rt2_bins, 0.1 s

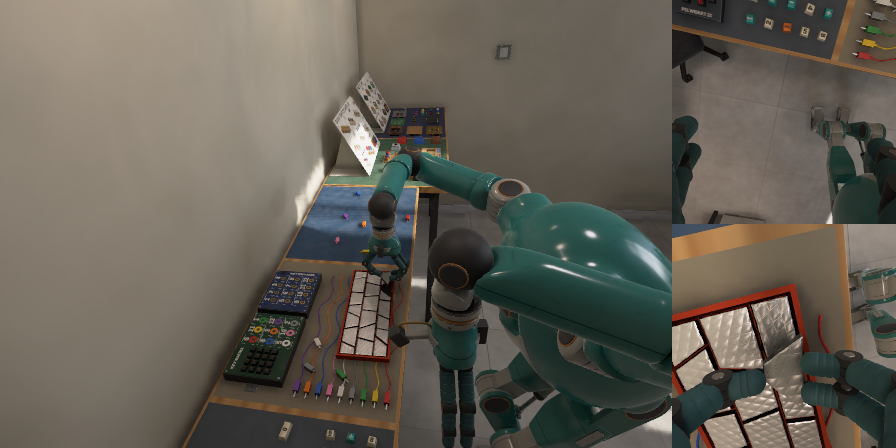R 433 -159 41, -3 0 -100, -95 30 3, 23, tips 0 -21 129, 12 19 130, -12 19 130. L 368 378 266, 0 0 -100, 0 -100 0, 126, tips 0 75 145, 12 -74 147, -12 -74 147. Base. Camera 468 758 786, 9 -85 -52, -100 -5 -8

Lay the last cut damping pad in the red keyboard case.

0 128 131 125 128 129 139 238 128 128 128 128 128 128 128 128 128 128 128 128 128 128 128 0 128 128 128 128 128 128 128 128 128 128 128 128
